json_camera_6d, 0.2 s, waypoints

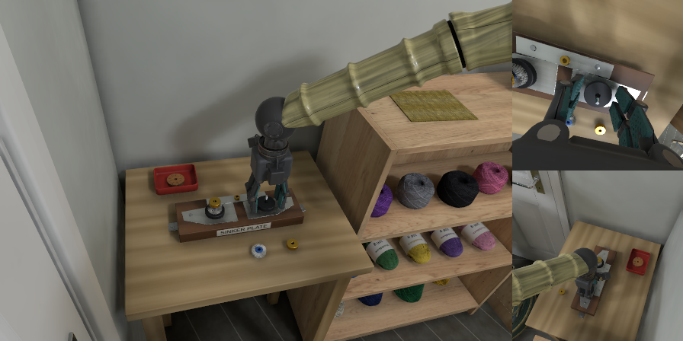R 24 69 883, -7 74 66, 97 -11 23, 56. Base. Camera 1512, 7 -75 -66
{"arm": {"position": [0.024, 0.069, 0.883], "rotation": [-0.244, -0.659, 0.711, 0.967, -0.110, 0.230], "gripper": 0.056}, "base": [0.000, 0.000, 0.000]}

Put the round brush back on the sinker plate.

{"arm": {"position": [0.026, 0.052, 0.868], "rotation": [-0.244, -0.660, 0.711, 0.967, -0.110, 0.231], "gripper": 0.056}, "base": [0.000, 0.000, 0.000]}
